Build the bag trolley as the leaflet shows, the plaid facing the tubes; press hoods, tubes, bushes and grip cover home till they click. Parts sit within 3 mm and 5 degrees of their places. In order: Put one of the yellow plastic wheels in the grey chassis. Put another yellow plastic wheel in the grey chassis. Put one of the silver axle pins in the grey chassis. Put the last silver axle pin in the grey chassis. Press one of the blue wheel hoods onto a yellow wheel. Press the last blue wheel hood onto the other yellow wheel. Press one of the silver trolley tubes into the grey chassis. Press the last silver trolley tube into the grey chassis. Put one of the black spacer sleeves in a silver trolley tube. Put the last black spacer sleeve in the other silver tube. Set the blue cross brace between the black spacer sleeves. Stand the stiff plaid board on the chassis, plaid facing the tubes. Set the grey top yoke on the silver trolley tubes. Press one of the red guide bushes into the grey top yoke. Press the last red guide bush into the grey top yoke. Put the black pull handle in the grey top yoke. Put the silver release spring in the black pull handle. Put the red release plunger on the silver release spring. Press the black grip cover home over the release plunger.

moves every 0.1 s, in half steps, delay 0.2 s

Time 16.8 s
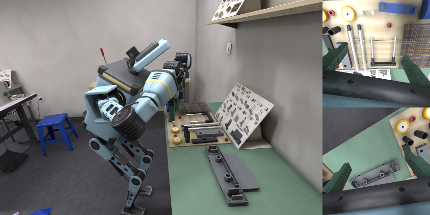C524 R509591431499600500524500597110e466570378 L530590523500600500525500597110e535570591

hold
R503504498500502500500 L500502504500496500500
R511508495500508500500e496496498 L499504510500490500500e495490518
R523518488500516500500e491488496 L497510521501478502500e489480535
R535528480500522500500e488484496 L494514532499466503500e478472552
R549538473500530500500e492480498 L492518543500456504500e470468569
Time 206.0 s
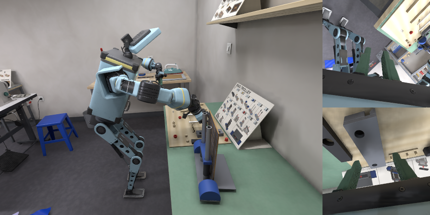C524 R562641478550586502498500600065e480561434 L489618652507574433544438435023e414556706

L477504572515504483500
R500500500 L485504550510502489500
L490504533507500493500
L495502515
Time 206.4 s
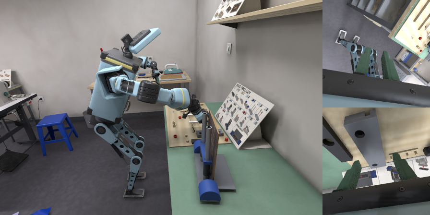C524 R562641478550586502498500600065e480561434 L483619671518581444532441425023e400551703

L499500506502500499500
hold
hold
hold
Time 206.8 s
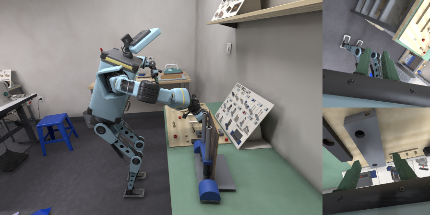C524 R562641478550586501498500600065e480561434 L481619676520582447529443423023e397549702

hold
hold
R501500497
Re501490502
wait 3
R502512499
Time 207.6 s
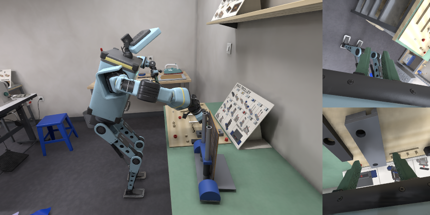C524 R562641478550586502498500600065e480560435 L481619676520582447529443423023e397549702

R503524498499500503500
R506536494
R508542495
R507538496
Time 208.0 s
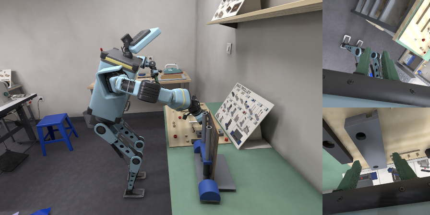C524 R562644478549587501498500600065e481561435 L481619676520582447529443423023e397549702

R506526498
hold
R500504500
hold
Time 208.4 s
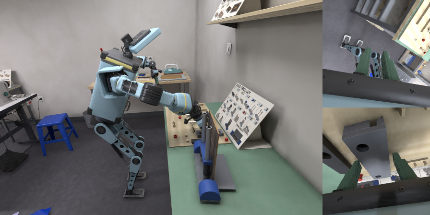C524 R564652477549587501498500600065e483565437 L481619676520582447529443423023e397549702

R500500500500500500460
R500500500500500500460
R500500500500500500460
R500500500500500500460
R500500500500500500490
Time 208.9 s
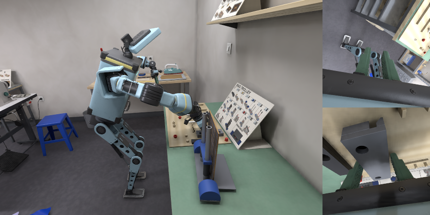C524 R564652477549587501498500600051e483565437 L481619676520582447529443423023e397549702

R500500500500500500490
R500500500500500500490
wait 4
R501486497
R501472494500502500500
R505454478499512498500
R509440461499520498500e484470486
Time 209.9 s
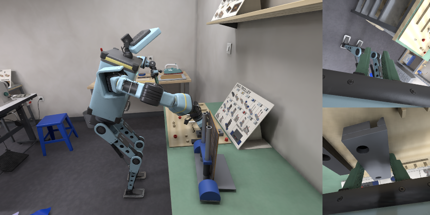C524 R564651476549587501498500600050e483565437 L481619676520582447529443423023e397549702

R511426443498528497500e480464484
R514420432497536495500
R515418427498540494500
R517420425501540494500
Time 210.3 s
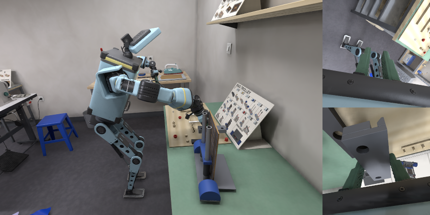C524 R565639469550586494512501599050e480559434 L481619676520582447529443423023e397549702

R515424424501542494500
R514426425500542493500e493476497
R511426424502542492500e494474499
R507428425502544492500e496478500
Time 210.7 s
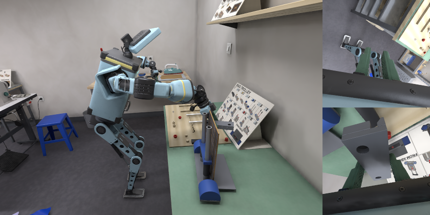C524 R569621452549584478541500591050e476554432 L481619676520582447529443423023e397549702

R504428424504546491500e498482501
R500434429504546491500e497482502
R494432428505546490500e496482500
R486436430505546490500e496482500
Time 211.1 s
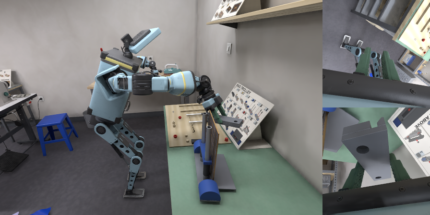C524 R570606436544582464569495572050e474549431 L481619676520582447529443423023e397549702

R481436429507550488500
R475440435510548489500
R467446438510548489500
R461450439510550489500
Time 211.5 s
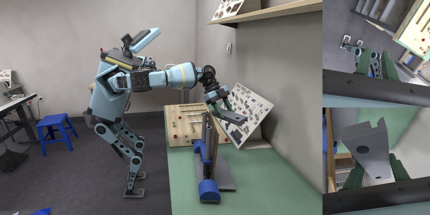C524 R568591420535581453590486542050e473546431 L481619676520582447529443423023e397549702

R463462450510544489500
R465472460509536492500
R474482474506526494500
R485488484504516495500
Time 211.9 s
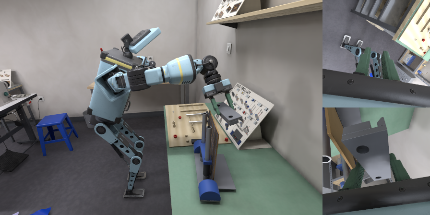C524 R560581407524582448597476507050e471544430 L481619676520582447529443423023e397549702

R493494493502508499500
hold
R500500500
hold
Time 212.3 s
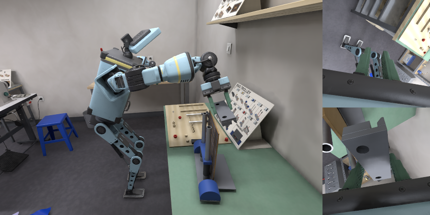C524 R556578403519583448596473492050e470543430 L481619676520582447529443423023e397549702

R497500499
R488502500e488498493
R478502500e480500487
R462502500e464504478
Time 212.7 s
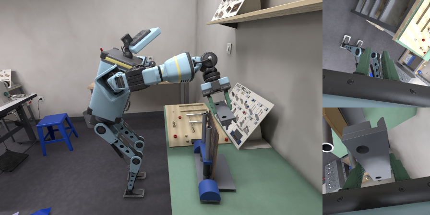C524 R556578403519583448596473492050e470543430 L481619676520582447529443423023e397549702

R449504502
R445504499
R448506500499502503500
R465510501
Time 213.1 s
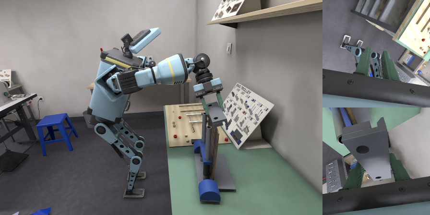C524 R547579403519583448596473492050e462544425 L481619676520582447529443423023e397549702

R484512501
R494512499
R499512498
R503508501
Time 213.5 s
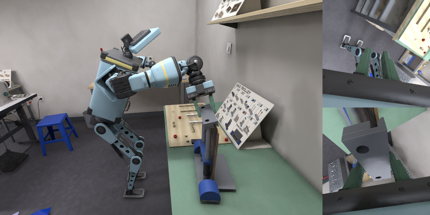C524 R540581403518583448596474492050e456547421 L481619676520582447529443423023e397549702

R506504501
R506502498
R506502498
R506504498
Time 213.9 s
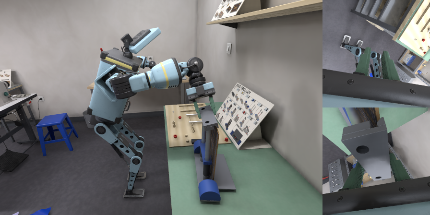C524 R541582403518583448596474491050e456548421 L481619676520582447529443423023e397549702

R506504498500500500500
R504502500501500509500
R504504500501500521500
R504504500502500525500
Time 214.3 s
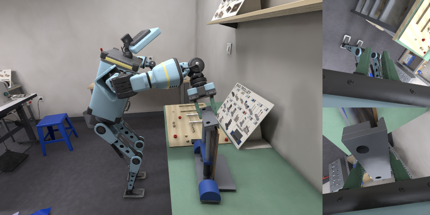C524 R542583403516584448597476491050e457548422 L481619676520582447529443423023e397549702

R504506500502500525500
R503508501501498523500e534484523
R500510500501498521500
R500506500500500512500
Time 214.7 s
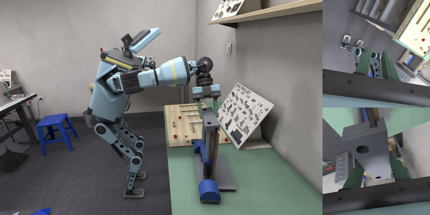C524 R542584403500586450599494491050e465545426 L481619676520582447529443423023e397549702

R498506501
R497504499
R499504498
R500506500
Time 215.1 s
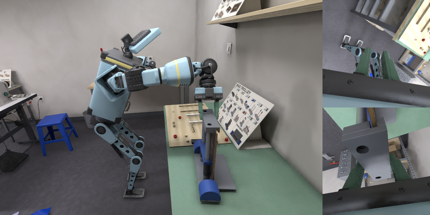C524 R542586403494586450600502491050e469544429 L481619676520582447529443423023e397549702

R500506500
R500504500
hold
hold
R500504500498500501514
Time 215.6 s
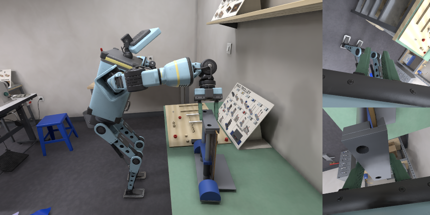C524 R542587403494586450600501491050e468544429 L481619676520582447529443423023e397549702

R500504500498500501513
hold
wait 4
R500500500500500500500
hold
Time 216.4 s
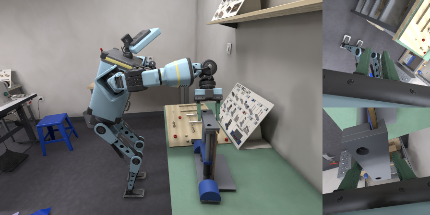C524 R542587403494586450600502491063e469544429 L481619676520582447529443423023e397549702

hold
R500488500
R500474500
R499458506502500499500
R495452518504500500500
R490460544511502498500
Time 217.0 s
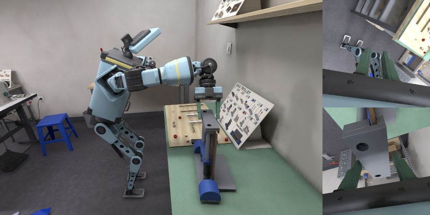C524 R542585403494586450600502491063e469543429 L481619676520582447529443423023e397549702

R483478570517502496500e488488496
R475502587524502497500e481498489
R469522596528504496475e478510483
R467546590533506496500e472524478
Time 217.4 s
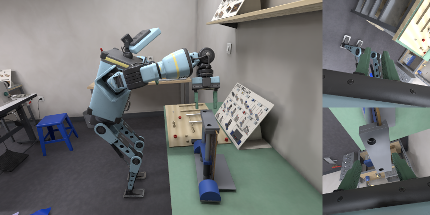C524 R540577412495590457600500490063e467540429 L481619676520582447529443423023e397549702

R465568579533504496500e467534474
R465584568533504496500e460542471
R465590560533504496500e459540474
R464594556533504496500
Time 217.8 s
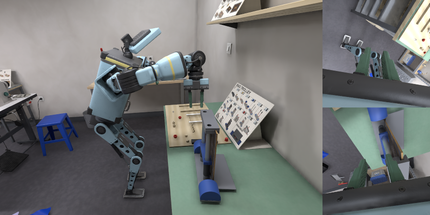C524 R533585432498597477599499487038e461545424 L481619676520582447529443423023e397550702

R465596553531504497500
R465594553530506495500
R466594555530506495500
R466592558532504494500
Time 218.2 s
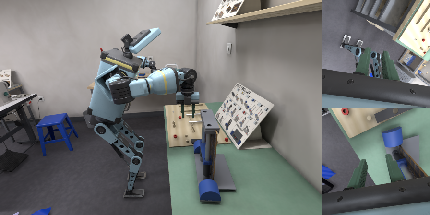C524 R525605444501600500599499484038e452554419 L481619676520582447529443423023e397549702

R465588560532504494500
R464582566532504494500
R465576568532504494500
R471562559528504496500
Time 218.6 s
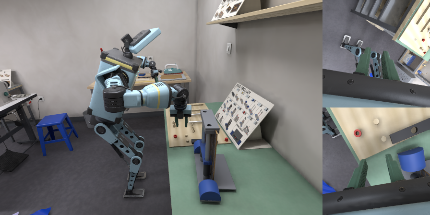C524 R518624457506597522598499480038e444561416 L481619676520582447529443423023e397549702

R476548548522502498500
R482534535517502496500
R488522522511502498500
R493510512
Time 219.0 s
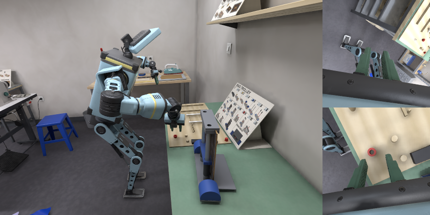C524 R511638470509591541597500477038e441564416 L481619676520582447529443423023e397549702

R498504504502500499500
hold
R500500500
hold
